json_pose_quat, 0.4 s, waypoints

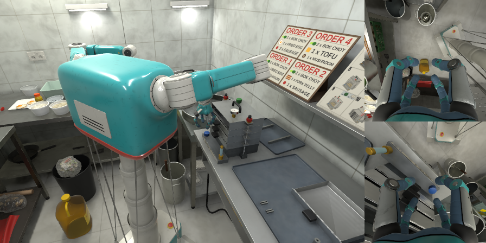R 383 -175 160, 4 -5 -100, 65 76 -1, 56, tips 0 -35 123, 35 0 123, 0 34 123, -32 0 122. L 359 325 275, 0 0 -100, 24 -97 0, 40, tips 0 26 123, 26 0 123, 0 -27 123, -27 0 123. Base. Camera -446 -636 746, 69 51 -52, 58 -81 -2
{"right": {"position": [0.383, -0.175, 0.160], "rotation": [0.030, 0.347, 0.937, -0.018], "gripper": 0.056, "thumb": [0.000, -0.035, 0.123], "index": [0.035, 0.000, 0.123], "middle": [0.000, 0.034, 0.123], "ring": [-0.032, 0.000, 0.122]}, "left": {"position": [0.359, 0.325, 0.275], "rotation": [0.001, -0.993, -0.121, 0.001], "gripper": 0.040, "thumb": [0.000, 0.026, 0.123], "index": [0.026, 0.000, 0.123], "middle": [0.000, -0.027, 0.123], "ring": [-0.027, 0.000, 0.123]}, "base": [0.000, 0.000, 0.000]}

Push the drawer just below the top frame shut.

{"right": {"position": [0.381, -0.174, 0.160], "rotation": [0.028, 0.348, 0.937, -0.017], "gripper": 0.057, "index": [0.036, 0.000, 0.123], "ring": [-0.039, 0.000, 0.123]}, "left": {"position": [0.359, 0.324, 0.275], "thumb": [0.000, 0.027, 0.122], "index": [0.027, 0.000, 0.123]}}
